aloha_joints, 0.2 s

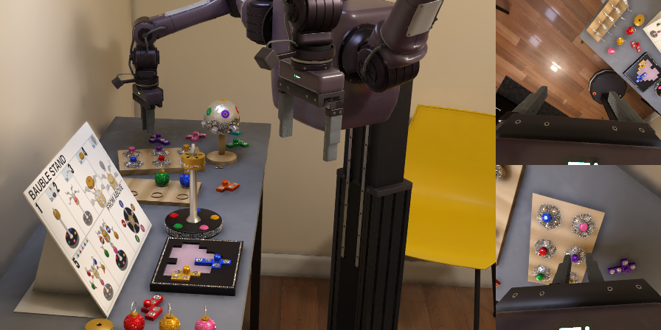R joints 88 113 -108 89 -71 2 -113, 205 -641 100, -1 1 -100, -3 -100 -1, 26. L joints -11 143 7 85 -84 52 97, 432 462 456, 0 0 -100, 0 -100 0, 110. Torso joints 782. Base. Camera 1148 1446 899, -49 -79 -37, -86 52 2
[-0.199, 2.489, 0.118, 1.491, -1.466, 0.906, 1.698, 1.00, 1.529, 1.972, -1.879, 1.545, -1.231, 0.029, -1.967, 0.23, 0.782, 0.000, 0.000, 0.000]

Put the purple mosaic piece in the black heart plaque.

[-0.201, 2.491, 0.119, 1.490, -1.467, 0.907, 1.698, 1.00, 1.483, 1.961, -1.910, 1.357, -1.165, 0.120, -2.005, 0.23, 0.782, 0.000, 0.000, 0.000]
